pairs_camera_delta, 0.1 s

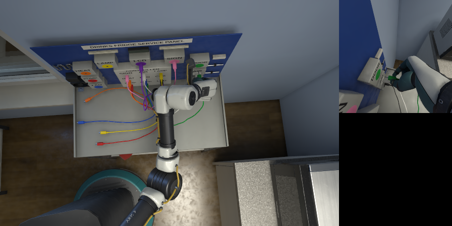R 116 -125 1024, -14 -36 92, 99 5 16, 1, tips 15 35 124, 16 57 125, 7 45 63, -10 43 56, -22 41 51. Base. Camera 1270, 0 -18 -98

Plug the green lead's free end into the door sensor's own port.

position x=+0 y=-8 z=+4 rotation rx=+2.1 ry=+2.4 rz=+3.7 grip=-1 thumb thumb_x=+1 thumb_y=+7 thumb_z=-2 index index_x=+1 index_y=-8 index_z=-2 middle middle_x=+0 middle_y=+0 middle_z=+0 ring ring_x=+0 ring_y=+0 ring_z=+0 little little_x=+0 little_y=+0 little_z=+1 | base forward=+0 left=+0 turn_left=+0.0
